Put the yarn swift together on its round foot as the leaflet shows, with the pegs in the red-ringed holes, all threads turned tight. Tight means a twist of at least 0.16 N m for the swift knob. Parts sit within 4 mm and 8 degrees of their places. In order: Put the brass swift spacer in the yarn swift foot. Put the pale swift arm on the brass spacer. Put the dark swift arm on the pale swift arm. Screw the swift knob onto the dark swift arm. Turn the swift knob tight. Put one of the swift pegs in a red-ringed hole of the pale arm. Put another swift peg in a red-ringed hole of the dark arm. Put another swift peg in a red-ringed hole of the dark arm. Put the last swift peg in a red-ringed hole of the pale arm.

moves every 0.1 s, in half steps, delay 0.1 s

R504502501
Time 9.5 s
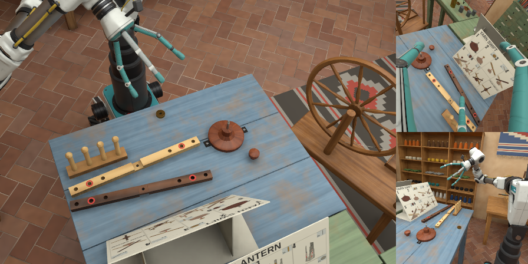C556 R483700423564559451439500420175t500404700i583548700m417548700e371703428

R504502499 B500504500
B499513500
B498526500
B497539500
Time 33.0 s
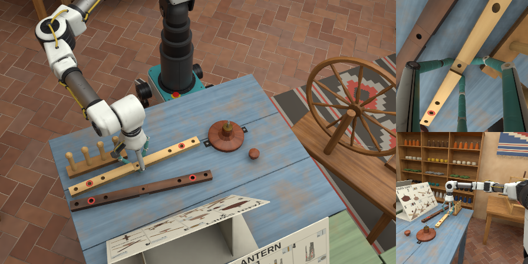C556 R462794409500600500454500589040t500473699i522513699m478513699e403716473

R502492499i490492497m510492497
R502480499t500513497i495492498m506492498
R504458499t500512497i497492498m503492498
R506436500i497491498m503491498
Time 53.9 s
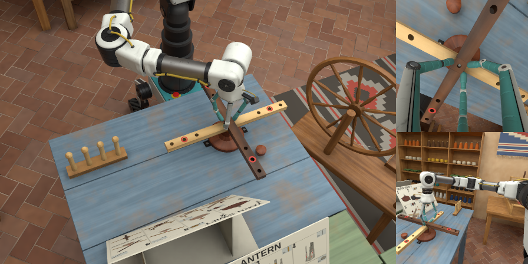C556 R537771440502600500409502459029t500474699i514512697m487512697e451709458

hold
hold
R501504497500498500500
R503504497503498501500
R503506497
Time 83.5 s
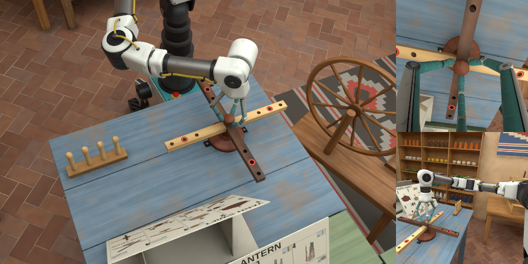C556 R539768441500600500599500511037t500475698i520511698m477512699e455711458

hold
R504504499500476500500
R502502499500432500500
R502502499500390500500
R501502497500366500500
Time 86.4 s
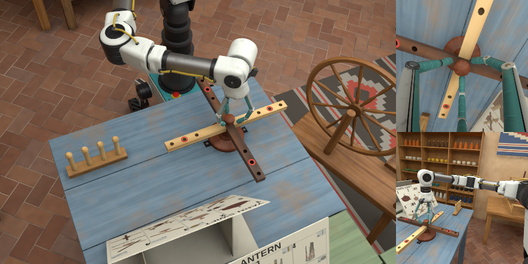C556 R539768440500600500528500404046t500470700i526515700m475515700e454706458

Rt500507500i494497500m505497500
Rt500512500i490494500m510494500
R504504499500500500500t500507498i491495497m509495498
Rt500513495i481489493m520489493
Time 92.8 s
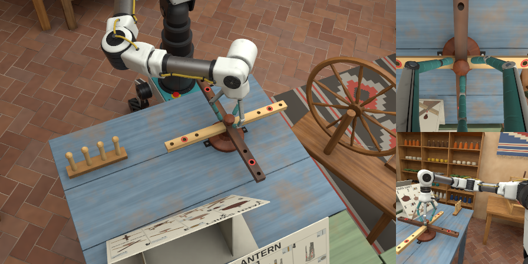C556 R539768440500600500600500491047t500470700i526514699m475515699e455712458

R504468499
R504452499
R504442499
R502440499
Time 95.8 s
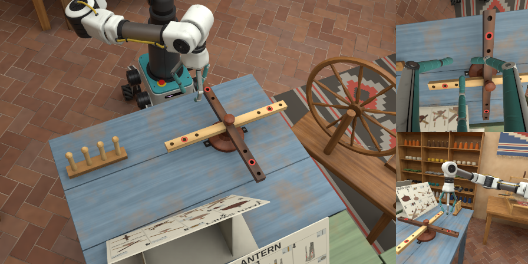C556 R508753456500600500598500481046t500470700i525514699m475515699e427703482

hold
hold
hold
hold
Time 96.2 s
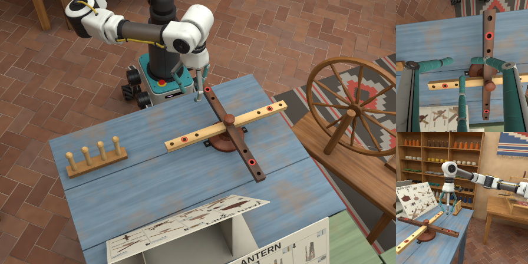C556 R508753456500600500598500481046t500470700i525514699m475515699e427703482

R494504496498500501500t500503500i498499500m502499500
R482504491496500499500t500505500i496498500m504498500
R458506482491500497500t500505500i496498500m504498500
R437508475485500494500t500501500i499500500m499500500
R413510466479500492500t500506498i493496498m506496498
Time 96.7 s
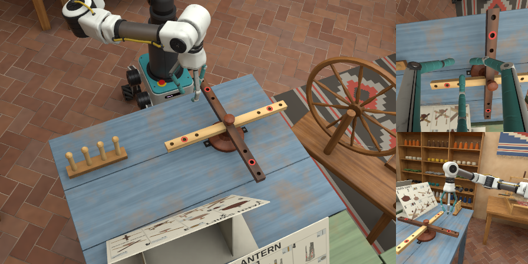C556 R505754455501600498598499481038t500475700i522513699m478513699e424703482

R394510459473500490500t500501500i499499500m501499500
R382512455466500488500t500503499i496498499m504498499
R375514455464498487500t500498501i502501501m499501501
R375516455460498486500
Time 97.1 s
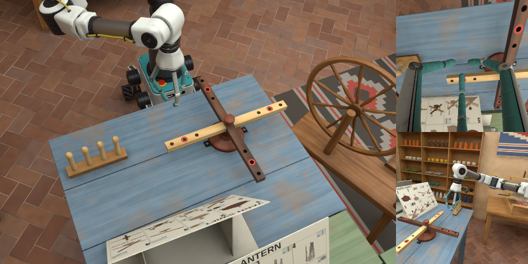C556 R489755448506598483598491482031t500478699i519511699m480511698e404705486

R375516455458500487500
R377518452458500487500
R377518452457500485500
R378520450457500485500
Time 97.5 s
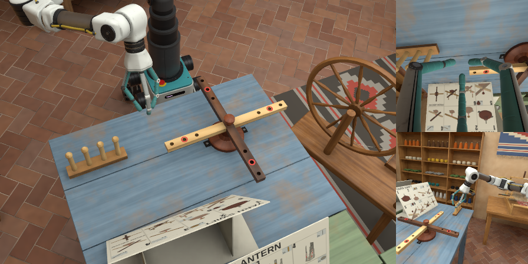C556 R468757439514591461597479486034t500477699i520511699m480512699e379707499

R377522448458500487500
R381524445460498488500
R386526443465498489500
R403530444469498489500
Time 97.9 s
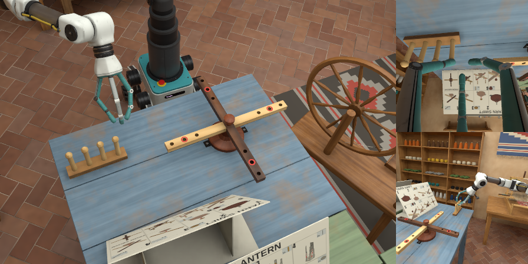C556 R448759429521577440594468492034t500477699i520511699m480512699e359707518

R423530446476500491500
R451530455484500495500
R476526466491500497500
R491518480
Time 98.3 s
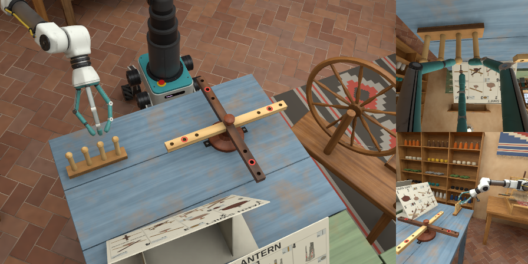C556 R434763419526566430593462498034t500477699i520511699m480512699e352705528

hold
hold
hold
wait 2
R506502498
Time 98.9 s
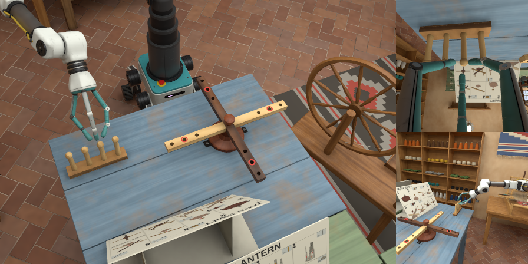C556 R432765417526565428592462499034t500477699i520511699m480512699e351705528

hold
hold
R504502499
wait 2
R506508500498500501500
R510514499
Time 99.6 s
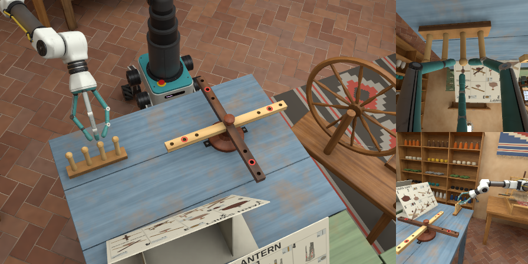C556 R432764417526565428592462499034t500477699i520511699m480512699e352705528

R514524491
R515526480
R513526477
R510522480
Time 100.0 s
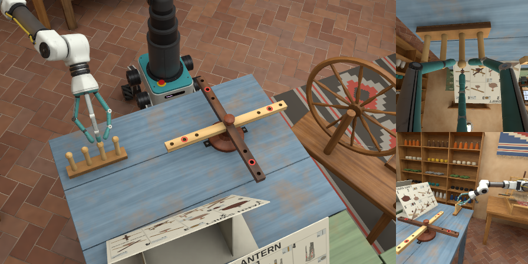C556 R434767416526564428592462499034t500477699i520511699m480512699e353706527

R506514487
hold
hold
Rt500503500i498499500m501499500
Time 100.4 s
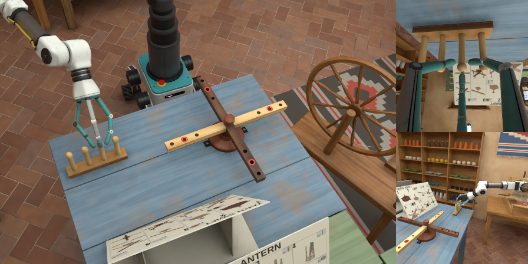C556 R435769413526564428592462499034t500477699i520511699m480512699e354707525

Rt500508500i493496500m506496500
Rt500511500i490494500m509494500
Rt500505500i496498500m508495500
Rm501500500
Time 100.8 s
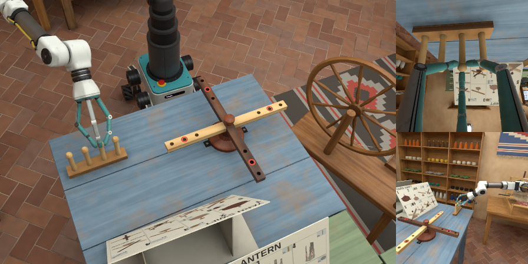C556 R435769413526564428592462499019t500485700i514508700m485508700e354707525

Rt500507498i492495497m507496497
Rt500513495i484490493m514492493
Rm514492494
R504500499t500511496
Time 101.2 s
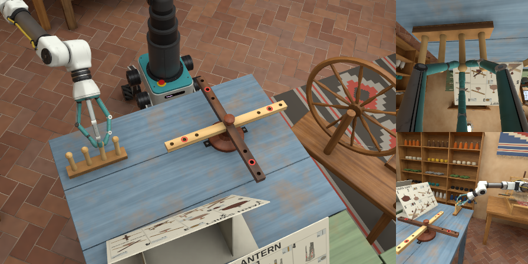C556 R435769413526564428592462499017t500487699i513508699m487508699e354707525

R504492499i485491494m514492495
R504480499i484491494
R504458499t500511496m515491494
R504438499i483490493
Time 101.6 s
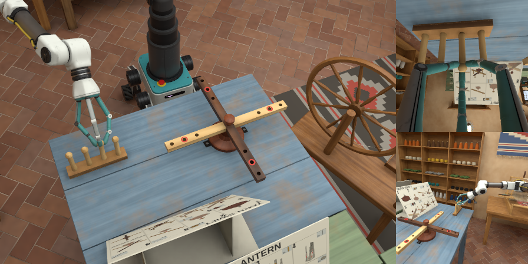C556 R435767413526564428592462499017t500487699i513508699m487508699e354707525

R504422499t500512496m516491494
R504412501
R511398501i482489493m517491494
R520386504t500513495m517491493e495474504
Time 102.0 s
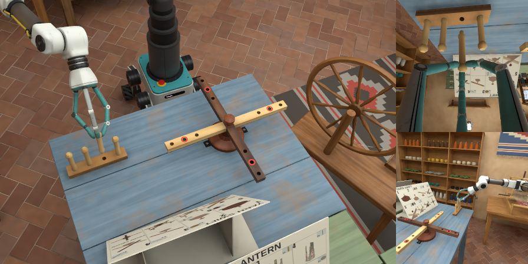C556 R435754413526564428592462499016t500487699i513508699m487508699e353705525

R539378510m518491493
R558378515i481489492m518490493
R577390523i480488492
R593402526i480488491m519489492
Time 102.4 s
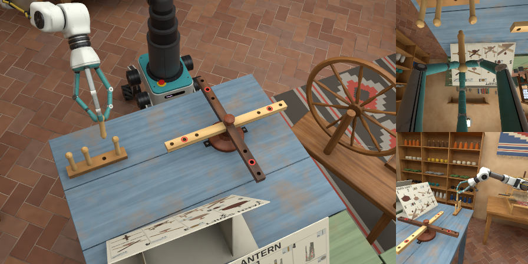C556 R441734415526564428592462500016t500487698i513508699m487508699e355702522

R609420531t500514495i479488491
R621434534
R628452537
R633464538e568482437
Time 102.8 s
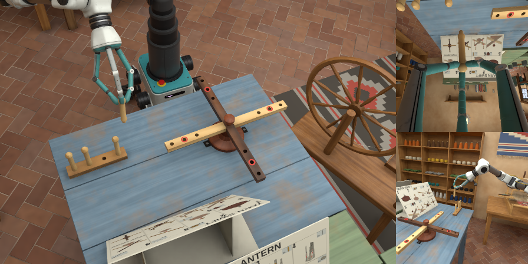C556 R458720420526564428592462499016t500487698i513508699m487508699e365701511

R636476541
R638486541
R638496541
R638502541e601514441
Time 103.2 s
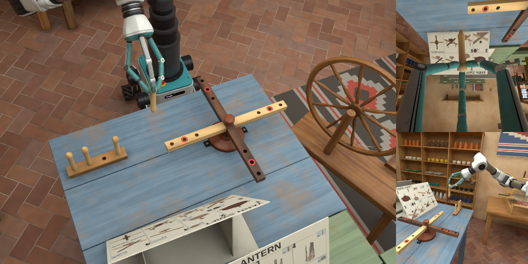C556 R480716427526564428592462499016t500487698i513508699m487508699e380698498

R636510541501494502500e601526448
R635516539503488501500e597526457
R633520538503478501500
R630522537504470501500
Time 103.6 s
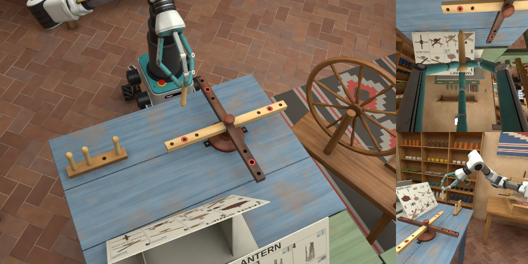C556 R503717434528565429593463503016t500487698i513508699m487508699e399701488

R629526539505464503500i479487491m520490492
R630530535505460503500
R630536535503456501500
R628538536503452501500e544524492
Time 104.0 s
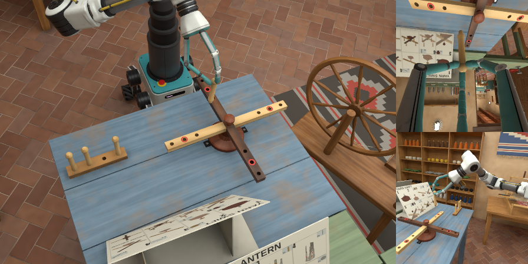C556 R525721441540567438591464520016t500487698i513508699m487508699e413704484

R625544534502452499500e542528494
R625546532501452497500e545530496
R625552532499454496500
R625556532499454496500
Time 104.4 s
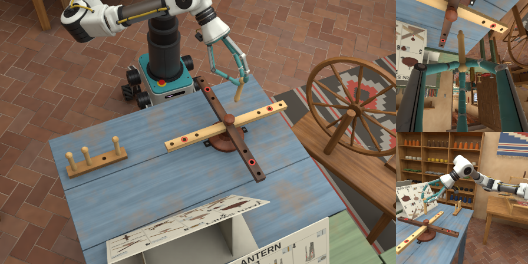C556 R547728447555568452582463543016t500487698i513508699m487508699e423708482

R623560533498456494500
R618564531498460494500
R602568527498468494500
R583566521496474495500
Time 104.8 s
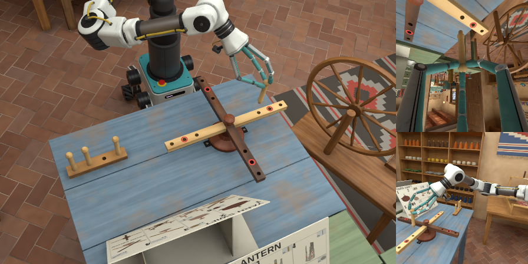C556 R567737454567566466569462562016t500487698i513508699m487508699e434716482

R555556513497482497500
R530544507t500513496i478488490
R513528502499496498500
hold
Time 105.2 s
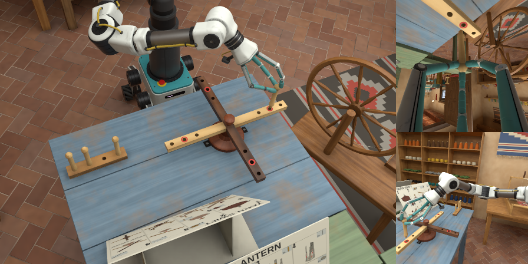C556 R576746457571565472561462569016t500487698i513508699m487508699e440722484

hold
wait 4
R502506499
hold
hold
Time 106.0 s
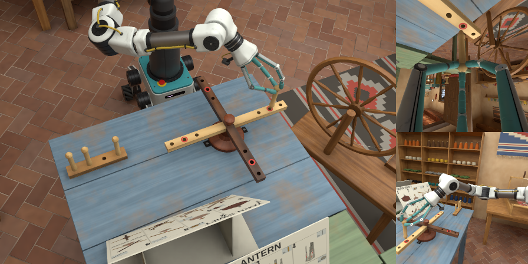C556 R576747457572564472561462569016t500487698i513508699m487508699e440723484

hold
R501508497504500501500
R501512497506500500500
R500518500508500499500
R501522502
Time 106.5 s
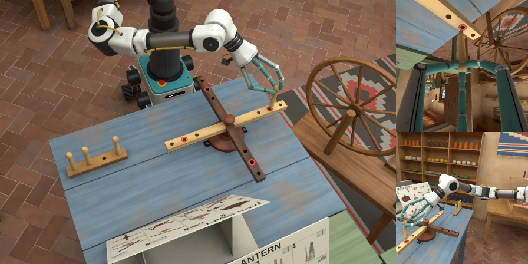C556 R576747457572565473561461569016t500487698i513508699m487508699e440724484

R502526499
R504526499e484506501
R503526497e484504501
R504524499
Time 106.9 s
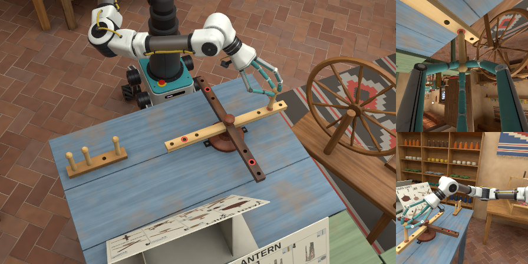C556 R576751457572565475561459568016t500487698i513508699m487508699e439726485

hold
hold
hold
R502504499
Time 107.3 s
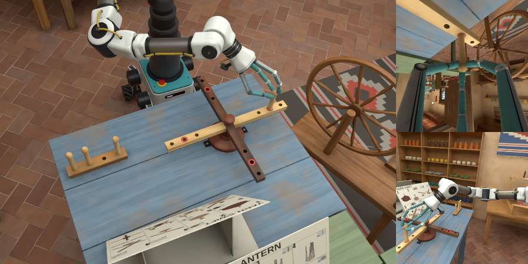C556 R576753457572565475561459568016t500487698i513508699m487508699e439727485

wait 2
Rt500506498i489494496m511495496
Rt500501500i500500501m500500501
Rt500499500i501500500m499500500
Rt500498500i501501500m499501500
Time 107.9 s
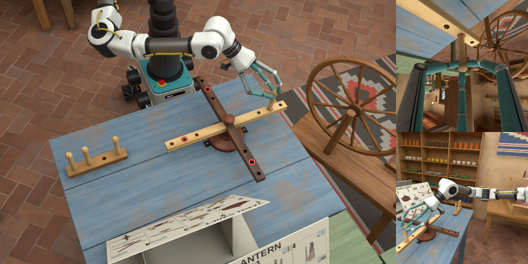C556 R576753457572565475561459568019t500486699i514509700m486509699e439727485

Rt500498500i501501499m499501499
Rt500498500i502501500m498501500
Rt500494500i505502500m495503500
Rt500494500m496502500
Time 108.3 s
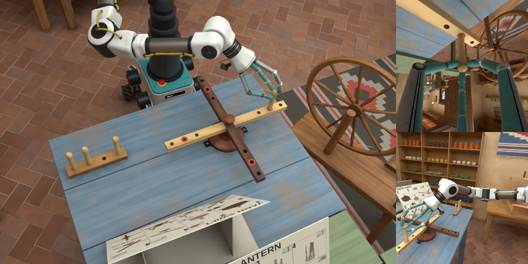C556 R576753457572565475561459568024t500483699i516510699m484510699e439727485

Rt500495500i503502500m497501500
hold
R500500500
R492494503
R477484506
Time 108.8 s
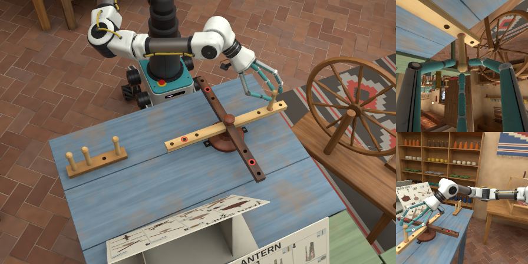C556 R576753457572565475561459568033t500477699i520512699m480511699e439727485

R457470510500502500500
R431464508500506500500
R405462506500508500500
R384470499501512502500
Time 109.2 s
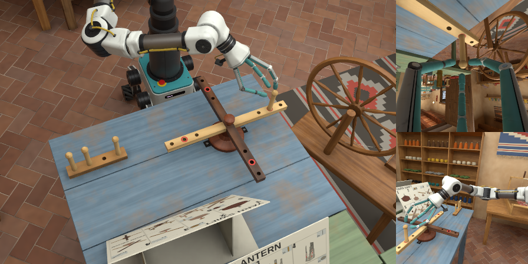C556 R569749459572565474561459567033t500477699i520512699m480511699e433725484

R373480492501514502500e373480512
R369490487501516502500e370482520
R370498482499516503500e368484529
R368504478499516503500e369486537
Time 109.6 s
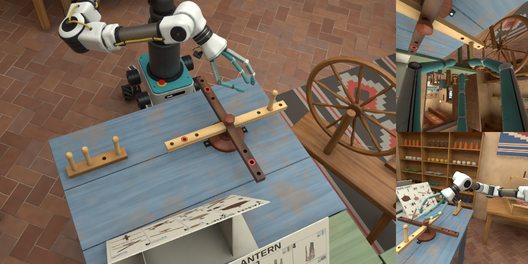C556 R549744458569565468567459562033t500477699i520512699m480511699e414722486

R370508476499518503500e370486545
R369512474501520502500e372484551
R371514473500520500500e372480559
R372518471498520501500e377482566
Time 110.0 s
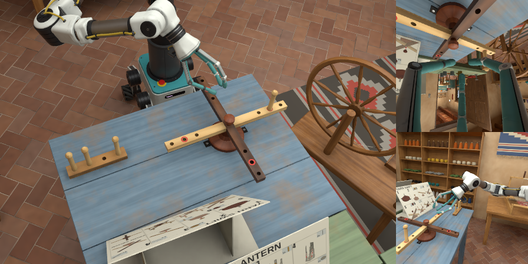C556 R526744454565565461573460556033t500477699i520512699m480511699e395721492

R372518469498520501500e381478573
R374520468498520501500e385474578
R373524466498520501500
R374526464498520501500
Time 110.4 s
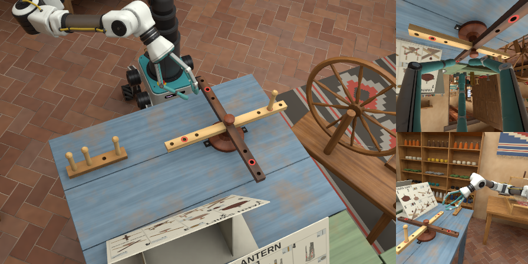C556 R504747449560564453579460547033t500477699i520512699m480511699e377718502

R374526464498520501500
R375528461497520499500
R375530461497520499500
R377532459497520499500
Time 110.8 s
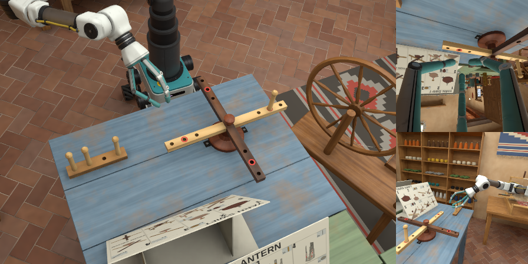C556 R482751442555563445584461538033t500477699i520512699m480511699e362714515

R378534456497518499500
R379538454497516499500
R382542451497516499500
R393542449497514499500
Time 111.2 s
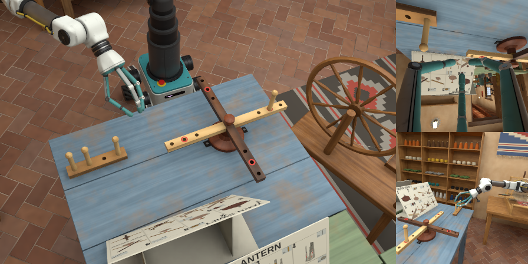C556 R461756435549562439587460530033t500477699i520512699m480511699e353707527

R412542449497512499500
R436538454498508501500
R467534463498506501500
R487524475
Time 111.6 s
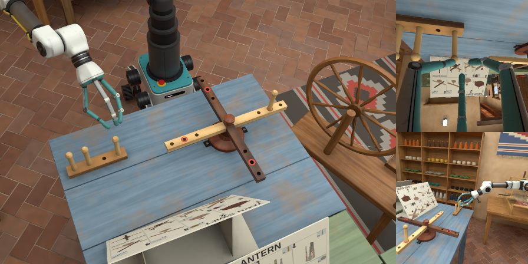C556 R444762427546561435588460524033t500477699i520512699m480511699e349704533

hold
hold
hold
hold
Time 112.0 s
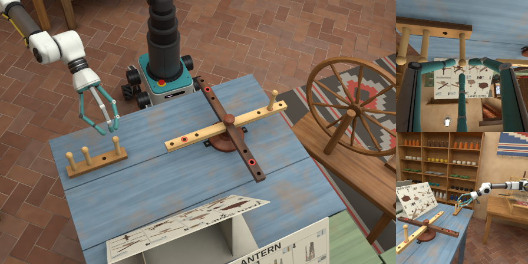C556 R442765424544560434589460523033t500477699i520512699m480511699e349705532

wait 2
R506502500
R508502499
hold
R506502500
hold
